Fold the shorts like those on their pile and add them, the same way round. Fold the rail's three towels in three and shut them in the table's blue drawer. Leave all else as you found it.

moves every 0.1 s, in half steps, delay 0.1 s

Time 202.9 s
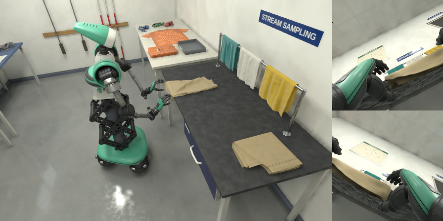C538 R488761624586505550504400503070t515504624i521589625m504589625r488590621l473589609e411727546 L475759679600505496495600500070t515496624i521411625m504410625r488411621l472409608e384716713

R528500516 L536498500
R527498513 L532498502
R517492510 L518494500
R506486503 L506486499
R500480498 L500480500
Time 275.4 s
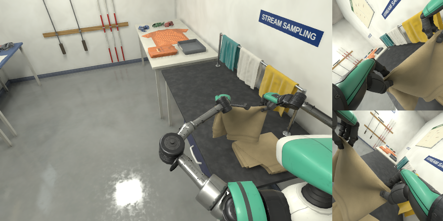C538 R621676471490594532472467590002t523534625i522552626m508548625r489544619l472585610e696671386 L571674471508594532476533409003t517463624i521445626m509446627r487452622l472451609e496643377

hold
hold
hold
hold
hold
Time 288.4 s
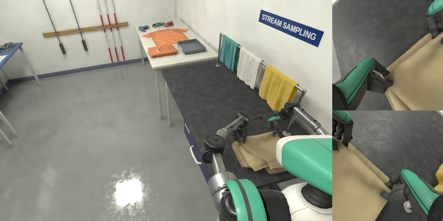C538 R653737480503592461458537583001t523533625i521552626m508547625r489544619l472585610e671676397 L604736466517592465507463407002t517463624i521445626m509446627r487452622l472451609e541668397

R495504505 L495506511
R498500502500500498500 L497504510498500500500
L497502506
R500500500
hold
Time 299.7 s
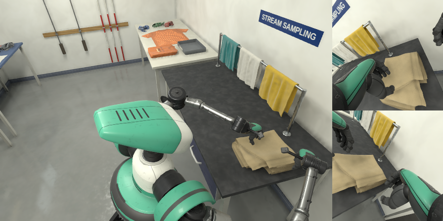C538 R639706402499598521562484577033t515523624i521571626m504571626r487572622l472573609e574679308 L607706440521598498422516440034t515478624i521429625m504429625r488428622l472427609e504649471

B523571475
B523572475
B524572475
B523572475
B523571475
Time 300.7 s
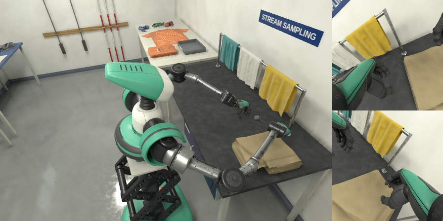C538 R632706447503598520575485565033t515523624i521571626m504571626r487572622l472573609e551679366 L607706491520598494412516454034t515478624i521429625m504429625r488428622l472427609e510649539

B517554481
B516550483
B514545484
B512539486
B510533488
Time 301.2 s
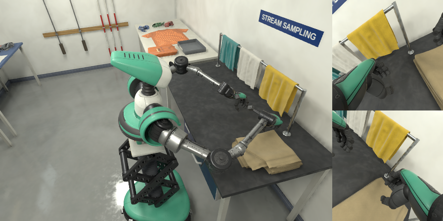C538 R631706465504598520579485559033t515523624i521571626m504571626r487572622l472573609e545679389 L609706510520598493410516460034t515478624i521429625m504429625r488428622l472427609e516649564

B509527491
B507521493
B504514495
B502508497
hold
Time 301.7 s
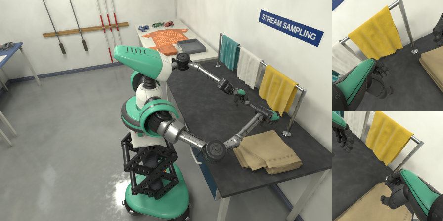C538 R631706473505598520581485557033t515523624i521571626m504571626r487572622l472573609e542679400 L610706519520598492408516463034t515478624i521429625m504429625r488428622l472427609e519649576

hold
hold
hold
hold
hold
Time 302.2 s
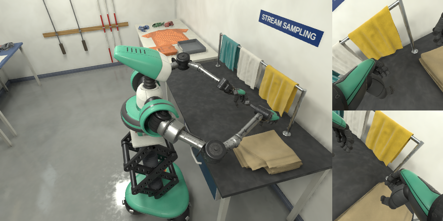C538 R631706473505598520581484557033t515523624i521571626m504571626r487572622l472573609e542679400 L610706519520598493408516463034t515478624i521429625m504429625r488428622l472427609e519649576

hold
hold
R500498500 L500498500
Re502504498 Le500504502
R498496500e504510498 L500496500e502508504
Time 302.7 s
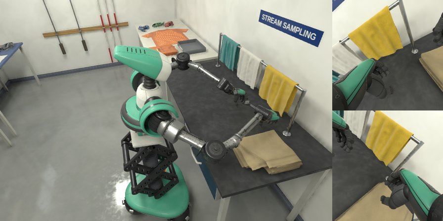C538 R631706473505598520581485557033t515523624i521571626m504571626r487572622l472573609e542679400 L610706519520598493408516463034t515478624i521429625m504429625r488428622l472427609e519649576

R498498500e506518497 L498498500e503514506
Re508520497 Le503514506
Re510524497 Le505520509
Re510526497 L500494500e505522509
Re512530497 Le505524509
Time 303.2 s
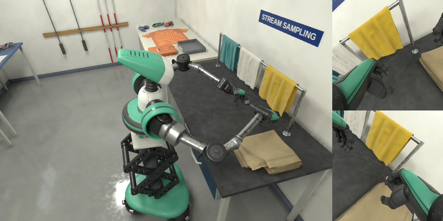C538 R631706473505598520581485557033t515523624i521571626m504571626r487572622l472573609e544683400 L610706519520598493408516463034t515478624i521429625m504429625r488428622l472427609e520653578

Re514532498 Le507526509
Re516534498 Le507530509
Re516534498 Le509530509
Re518534500 Le509530507
Re516534502 Le509530507
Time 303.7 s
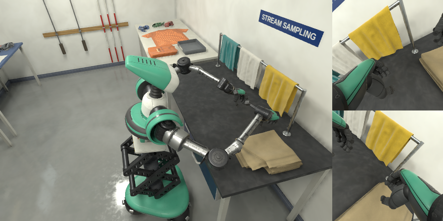C538 R631706473505598520581484557033t515523624i521571626m504571626r487572622l472573609e548692399 L610706519520598493408516463034t515478624i521429625m504429625r488428622l472427609e522660580

R498498500e516530502 L500498498e509528505
Re514526502 Le507522505
Re512522501 L498502500e505520505
R500500500e510516503 Le503516504
Re506508501 L500502500
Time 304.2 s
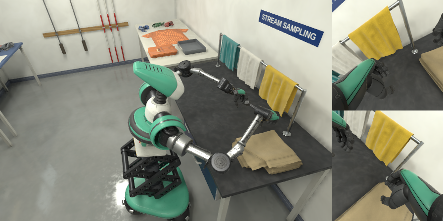C538 R631706473505598520581484557033t515523624i521571626m504571626r487572622l472573609e551699399 L610706519520598493408516464034t515478624i521429625m504429625r488428622l472427609e524667582

hold
hold
L498500500
hold
hold
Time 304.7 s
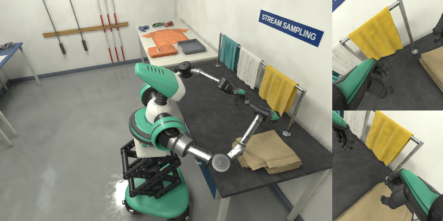C538 R631706473505598520581484557033t515523624i521571626m504571626r487572622l472573609e552700399 L610706519520598493408516464034t515478624i521429625m504429625r488428622l472427609e524668582

R507502507504504500500t500499500i500501500m500501500r500501500l500501500 L504502515496498498500t500502500i500498500m500498500r500498500l500498500
R512500514510508499500t500498500i500502500m500502500r500502500l500502500 L507502527493496493500
R516500518514512500500 L509502539491494491500l500498500
R518500520514514498500 L511502544489494489500
R521502523516514498500t500499500 L510502548489494489500
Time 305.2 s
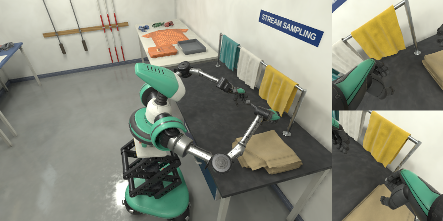C538 R633706476506597525584481551036t515521624i521573626m504573626r487573622l472575609e553701400 L612706524524597489410518461038t515479624i521427625m504427625r487426622l472425609e523670586

R523502523518516498500 L512504552488492486500e478514536
R523502525522518499500 L516506554486492486500e476514535
R525502525522520499500 L517506556486492484500
R525502527522520499500 L517506556484490484500
R525502527524520499500 L519508557484490482500
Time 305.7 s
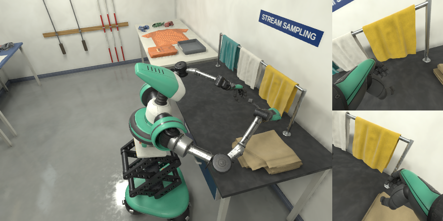C538 R639706482512591540590473534037t515520624i521573626m504573626r487574622l472575609e554704403 L616707537536591480415524452038t515480624i521427625m504427625r487426622l472424609e516674596

R525504525525522497500 L521510557484490482500
R525504525527522497500 L522510555484490482500
R523504525527522497500 L522510551482490482500
R523506523526524499500 L524512549482490482500e482520518
R521510523524524499500 L524514547482490482500e488524513
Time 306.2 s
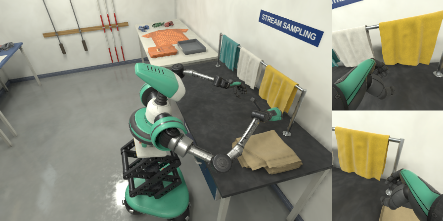C538 R646706490523579556594466510037t515520624i521573626m504573626r487574622l472575609e554710406 L622709551552580471424528441038t515480624i521427625m504427625r487426622l472424609e510682603

R520514521525522497500 L525516545484490482500e491528511
R520522521525522497500 L525522541484490482500
R520524521525522497500 L525520539484490482500
R518526520524520499500 L526522537484490484500
R514528516524520499500 L524522535484490484500
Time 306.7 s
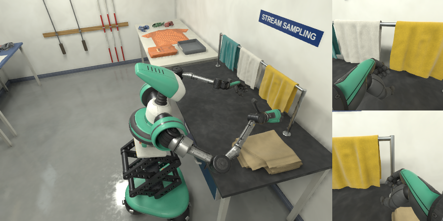C538 R652710496536565567592466483037t515520624i521573626m504573626r487574622l472575609e554718412 L630713562567566465435529430038t515480624i521427625m504427625r487426622l472424609e508689606

R514530514522520499500 L523522529486490484500
R512532514520518498500 L521522527488492484500
R513528512518516498500 L521520523488492486500
R509526511516514498500 L520520521489492489500
R507522509514512498500 L516516516491494489500
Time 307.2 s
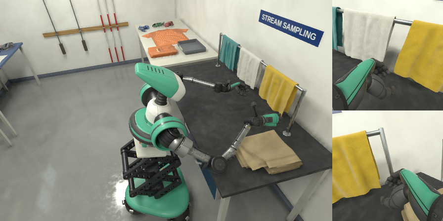C538 R656717500548551571588471462037t515520624i521573626m504573626r487574622l472575609e552728420 L636718570577552463444528422038t515480624i521427625m504427625r487426622l472424609e509698605

R505520507510512499500 L513516512493496491500
R503510504506508499500 L507508507495498493500e505506495
L502502502498498498500e502498498
hold
hold
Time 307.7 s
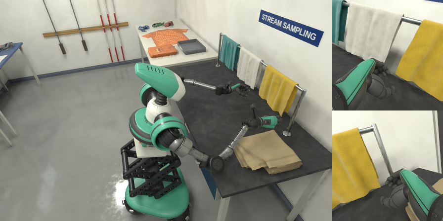C538 R658721502554545571584473453037t515520624i521573626m504573626r487574622l472575609e550733425 L640721573582545463449527418038t515480624i521427625m504427625r487426622l472424609e510701604

R506500503 L508498503
R511502505 L515498506
R515502508 L521498507
R515502506 L521496507
R517504508500500502500 L523496509
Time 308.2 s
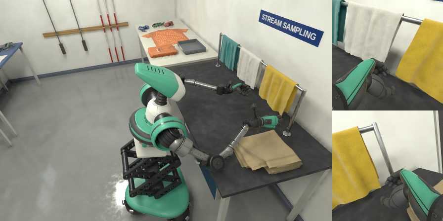C538 R660721503554545571584473453037t515520624i521573626m504573626r487574622l472575609e551732427 L642721573581545464449527418038t515480624i521427625m504427625r487426622l472424609e512701602

R519504510 L525496509
R521502511 L527498507
R521504511 L527498507
R523502509e512482516 L528500505
R525502509 L528500505
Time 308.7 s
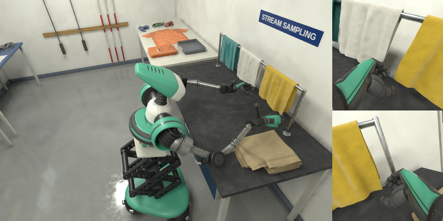C538 R665722505553545571585474454037t515520624i521573626m504573626r487574622l472575609e553730431 L649720575581545463449527418038t515480624i521427625m504427625r487426622l472424609e516701598

R525500509 L526502505
R523502511 L526502503e521494476
R521500511 L522502501
R515500510 L519498496
R509500511 L513500494
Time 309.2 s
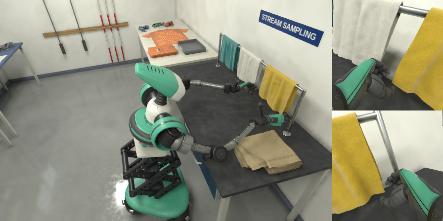C538 R671723508553545571585474454037t515520624i521573626m504573626r487574622l472575609e556725437 L656721576581545463449527418038t515480624i521427625m504427625r487426622l472424609e522700592

R506500515 L511498489
R504498515 L509500489
R500498516 L508500487
R498500514 L506500485
R498498514 L506498487
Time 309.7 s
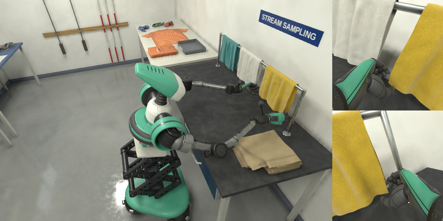C538 R673723511553545571585474454037t515520624i521573626m504573626r487574622l472575609e557724441 L659721574581545463449527418038t515480624i521427625m504427625r487426622l472424609e524701588

R496498514 L506498487
R496500514 L504498486
R496500514 L502498486
R497498512 L501498488
hold
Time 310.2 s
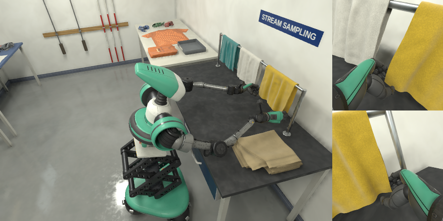C538 R673723515553545571585474453037t515520624i521573626m504573626r487574622l472575609e557724444 L661721570581545464449527418038t515480624i521427625m504427625r487426622l472424609e526701586

hold
hold
hold
hold
hold
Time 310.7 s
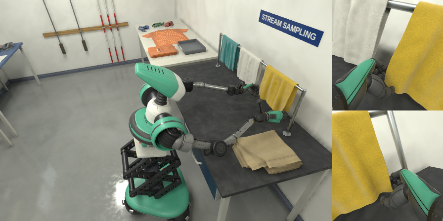C538 R672723516553545571584474453037t515520624i521573626m504573626r487574622l472575609e557724445 L661721569582545464449527418038t515480624i521427625m504427625r487426622l472424609e526701585

hold
hold
hold
hold
R500498500t500504500i500495500m500496500r500496500l500497500 L500498498t500497500i500503500m500503500r500503500l500504500
R502494500t500505500i500494500m500494500r500494500l500495500 L500498496t500496500i500504500m500505500r500505500l500505500
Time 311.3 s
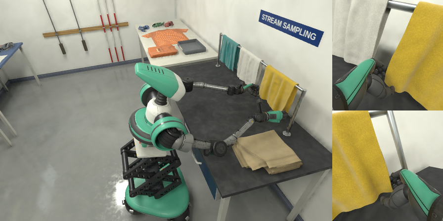C538 R672723516553545571584474453037t515520624i521573626m504573626r487574622l472575609e557724445 L661721569582545464449527418038t515480624i521427625m504427625r487426622l472424609e526701585

R502492502t500505500i500494500m500494500r500494500l500495500 L501498494t500496500i500504500r500505500l500505500
R502492500t500504500i500493500m500494500r500494500l500495500 L501498494t500496500i500504500m500505500r500505500l500505500
Rt500504500i500494500m500494500r500494500l500495500 Li500504500m500505500r500505500l500505500
Rt500504500i500493500m500494500r500494500l500495500 Lt500497500i500504500m500505500r500505500l500505500
Rt500504500i500493500m500494500r500494500l501494500 Lt500497500i500504500m500505500r500505500l500505500
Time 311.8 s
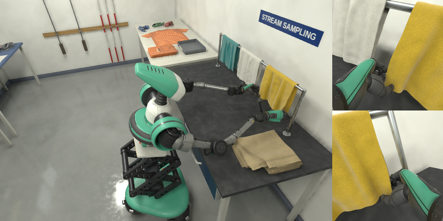C538 R673722516553545571585474454021t515527624i521563626m504564626r487565622l472568609e558723445 L661721568582545464449527418026t515474624i521433625m504434625r488433622l472432609e527701584

Rt500504500i500493500m500494500r500494500l501494500 Lt500497500i500504500m500505500r500505500l500505500
Rt500504500i500493499m500494499r500494500l500494500 Lt500497500i500504500m500505500r500505500l501505500
Rt500505500i500493499m500494499r500494500l500495500 Lt500496500i500504500m500505500r500505500l501505500
Rt500505500i500494499m500494500r500494499l500495500 Lt500496500i500505500m500505500r500505500l500505500
Rt500505500i500495499r500494499l500494500 Lt500496500i500505500m500505500r500505500l500505500
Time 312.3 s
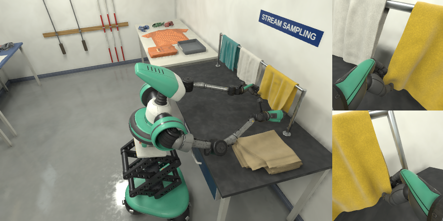C538 R673722516553545571584474453005t515533624i521552625m504554625r487555622l472559609e558723445 L661721568582545464449527418015t515470624i521439625m504442625r488441622l473440609e527701584

Rt500506500i500496499m500495500r500494500l500494500 Lt500496500i500505500m500505500r500505500l500505500
Rt499507500i500496499m500495500l500494500 Lt500496500i500505500m500505500r500505500l500505500
Rt499508499 Lt500496500i500505500m500505500r500505500l500505500
Rt500513496i499493497m500496498 Lt500496500i500505500m500506500r500505500l500505500
Rt502529488i498484493m501491495 Lt500494500i500506499
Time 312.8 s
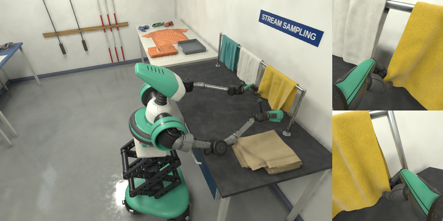C538 R673722516553545571584474453000t515536626i522551626m504549627r487547622l472550610e558723445 L661721568582545464449527418003t515465624i521446626m504449626r487449622l472448609e527701584

Rt505542478i497476489m502488493 Lt500493499i500507498
Rt506544474i498474487m502487492 Lt501488496i500508497m501505497
Lt503472489i499516494m501510495
Lt505459479i497523489m502514492
Rt506543475 Lt505456476i495524488m502515492
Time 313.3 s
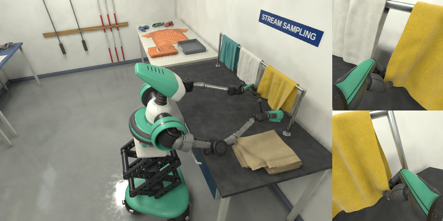C538 R673722516553545571584474454000t515539625i521549625m504548626r487547622l472549609e558723445 L661721568582545464449527418000t516465625i524449626m503450627r487453622l472451609e527701584

Lm503515491
hold
Li496525487
hold
hold
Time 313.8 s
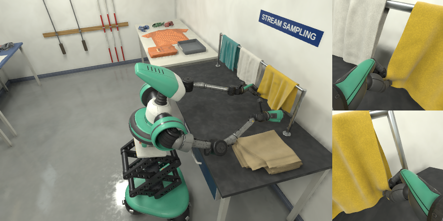C538 R673722516553545571584474454000t515539625i521550625m504548626r487547622l472549609e558723445 L661721568582545464449527418000t514460624i522449626m504453626r487453622l472451609e527701584

Li496525487
hold
hold
hold
hold
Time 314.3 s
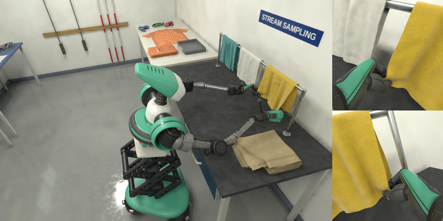C538 R673722516553545571584474454000t515539625i521550625m504548626r487547622l472549609e558723445 L661721568582545464449527418000t514460624i522449626m504453626r487453622l472451609e527701584

hold
hold
hold
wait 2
B494500500
B485500500
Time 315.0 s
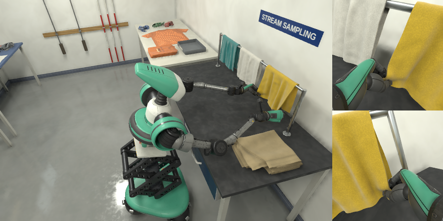C538 R673722516553545571584474454000t515539625i521550625m504548626r487547622l472549609e558723445 L661721568582545464449527418000t514460624i522449626m504453626r487453622l472451609e527701584

B473500501
B463500501
B453500501
B445500501
B439500501
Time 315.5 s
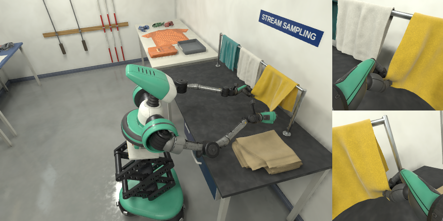C538 R658722513553545571585474454000t515539625i521550625m504548626r487547622l472549609e543723442 L646721565582545464449527418000t514460624i522449626m504453626r487453622l472451609e512701581

R496496500 B434500501
B431500501
B430500501
B432500501
B435499502
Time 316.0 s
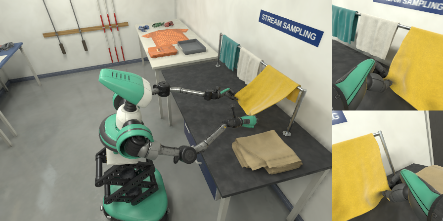C538 R625722505553545572585473454000t515539625i521550625m504548626r487547622l472549609e510723434 L613721557582545464449527418000t514460624i522449626m504453626r487453622l472451609e478701573

B440499502
B447500501
B455500500
B465500500
B476500501
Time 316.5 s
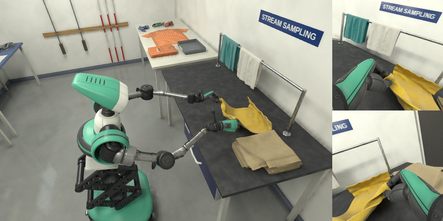C538 R595722498553545572585473454000t515539625i521550625m504548626r487547622l472549609e481723426 L583720550582545464450527418000t514460624i522449626m504453626r487453622l472451609e449701565

B487500501
hold
hold
hold
hold
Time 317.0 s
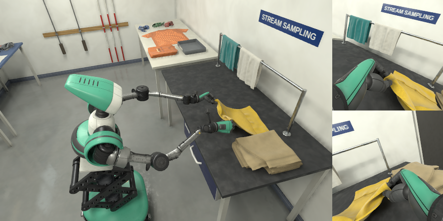C538 R590722497553545572585474455000t515539625i521550625m504548626r487547622l472549609e475723425 L577721549582545465450527418000t514460624i522449626m504453626r487453622l472451609e442701564

hold
hold
hold
hold
hold
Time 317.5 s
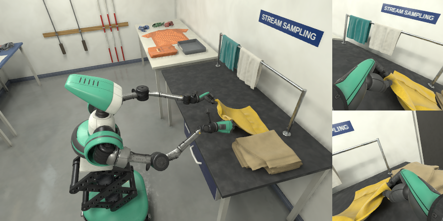C538 R590722497553545572585474455000t515539625i521550625m504548626r487547622l472549609e475723425 L577721549582545465450527418000t514460624i522449626m504453626r487453622l472451609e442701564

hold
R492498497500500504500 L492498501500500504500
R484498496497500510500 L484500502497500510500
R478500495496500514500 L477500503496500514500
R476500495496500516500 L473504503496500516500
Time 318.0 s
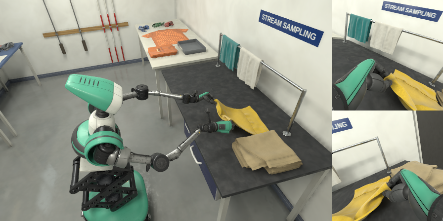C538 R588722497551549571586477455000t515539625i521550625m504548626r487547622l472549609e475723424 L575721549580548464449523417000t514460624i522449626m504453626r487453622l472451609e442700565

R473502493496500518500 L471504505496500518500
R471504492496500520500 L469506502494502519500
R467506492494500519500 L466508502493502521500
R467506490493500521500 L463508504493502521500
R465508492493500523500 L462510501495500524500e483476520
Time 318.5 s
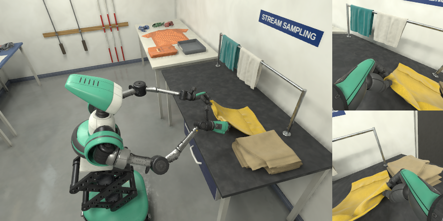C538 R580724494542559569589489455000t515539625i521550625m504548626r487547622l472549609e475724420 L567723550571559461446511417000t514460624i522449626m504453626r487453622l472451609e438696572

R463508491495500526500 L460512501495500526500
R463512491493500527500 L458514501493500527500
R463516491492500529500 L458518499490502531500
R461518493492500531500 L458522499490502533500
R460524495490500535500e508484503 L458526499492500533500
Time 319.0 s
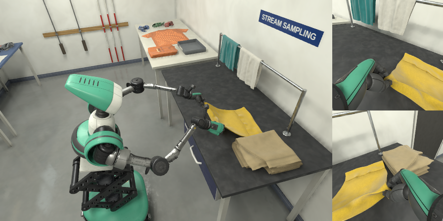C538 R570728492527571565589508454000t515539625i522550625m504548626r487547622l472549609e475723418 L556728550555571456445492417000t514460624i522449626m504453626r487453622l472451609e433692576

R460528497490500535500 L456528499492500535500
R460530497490500535500 L456528497492500535500
R458530497492498535500 L458526497492500535500e502490496
R460526495492498533500 L458526495492500533500
R463522493492500529500 L459522491492502529500
